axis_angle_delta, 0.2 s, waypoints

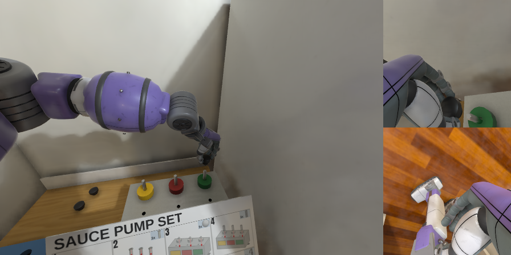R -29 -214 472, 75 43 -50, -60 12 -79, 30, tips 15 25 124, 21 69 125, 4 69 126, -12 70 122. L 534 37 1039, 9 11 -99, -79 61 0, 28, tips 15 -24 124, 24 -67 126, 6 -67 125, -10 -43 55. Base. Camera 180 18 1331, 88 17 -45, 20 -98 0

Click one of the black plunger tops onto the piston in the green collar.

right position: 0.0 0.0 0.0; gripper: 3.0; thumb: 0.0 0.0 0.0; index: 0.0 0.0 0.0; ring: 0.0 0.0 0.0
left position: 0.2 0.0 -2.1; rotation: -0.64 -0.77 0.01 0.5; gripper: 1.4; thumb: 0.2 -2.3 -0.7; index: -0.1 1.2 -0.4; middle: 0.0 1.1 -0.4; ring: 0.0 0.0 0.0
